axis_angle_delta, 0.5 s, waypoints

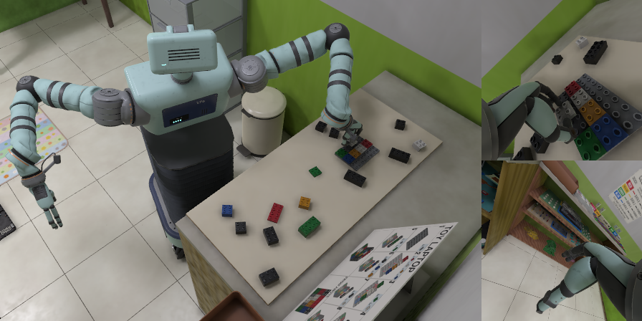R 264 -498 823, 0 0 -100, 100 0 0, 81, tips 13 -10 103, 18 89 104, 3 90 105. L 414 483 853, 14 0 -99, 30 -95 4, 17, tips 14 -19 91, 14 -58 92, 6 -37 57. Base. Camera 1049 -216 1892, -55 24 -80, 41 91 0

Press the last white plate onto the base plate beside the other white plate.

right position: 0.0 0.0 0.0; rotation: -0.81 -0.56 0.19 0.2
left position: 0.3 -0.2 -0.5; rotation: -0.47 -0.53 -0.70 0.3; gripper: 0.2; thumb: 0.0 -0.2 -0.1; index: 0.0 0.4 -0.1; middle: 0.0 0.0 0.0
base: 0.0 0.0 0.0
